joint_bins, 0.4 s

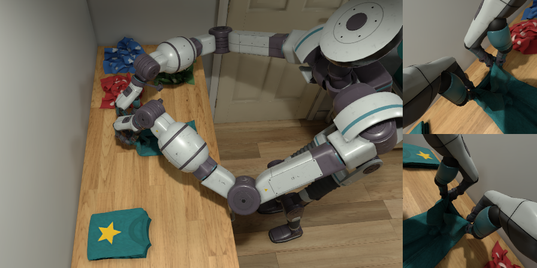R joints 89 46 -56 90 62 -65 13, 861 -244 920, 0 0 -100, 91 41 0, 0, tips 20 45 153, 30 62 155, 5 60 153. L joints 84 6 -46 79 31 -80 21, 872 -128 918, 1 0 -100, -90 44 -1, 0, tips 21 -43 153, 31 -61 154, 7 -59 153. Torso joints 425. Base. Camera 801 720 2019, -17 -59 -79, -98 20 5

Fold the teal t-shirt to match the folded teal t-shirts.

126 139 132 151 129 120 140 0 128 128 128 128 128 128 128 128 128 124 132 129 153 127 111 137 0 128 128 128 128 128 128 128 128 128 128 128 128 128
